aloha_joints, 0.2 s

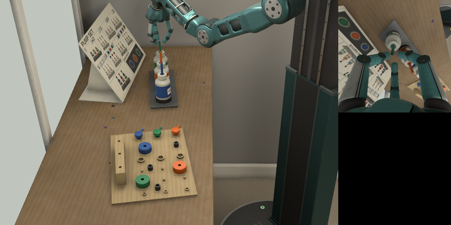R joints 75 52 68 -15 -82 -159, 206 -588 193, 0 0 -100, 15 99 0, 24, tips 0 -21 152, 17 10 152, -18 10 153. Torso joints 733. Base. Camera 1084 1072 1094, -40 -73 -56, -86 51 -5
[1.312, 0.905, 1.188, -0.262, -1.438, -2.781, 0.16, 0.000, -0.021, 0.152, 0.017, 0.010, 0.152, -0.018, 0.010, 0.153, 0.733, 0.000, 0.000, 0.000]

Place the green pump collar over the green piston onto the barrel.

[1.246, 0.856, 1.373, -0.296, -1.582, -2.785, 0.35, 0.000, -0.036, 0.152, 0.031, 0.018, 0.152, -0.032, 0.018, 0.153, 0.733, 0.000, 0.000, 0.000]
